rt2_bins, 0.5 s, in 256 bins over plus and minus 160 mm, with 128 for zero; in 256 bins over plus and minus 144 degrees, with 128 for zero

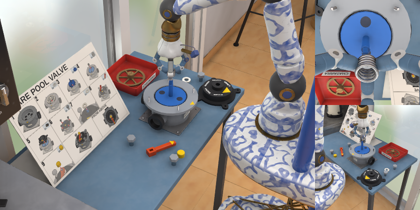R 446 59 186, 0 0 -100, 52 86 0, 23, tips 0 -22 132, 17 11 132, -14 8 132. Base. Camera -188 1262 1195, 38 -66 -64, -87 -49 0

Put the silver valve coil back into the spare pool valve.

0 129 126 119 128 128 128 241 128 128 128 128 128 128 128 128 128 128 128 128
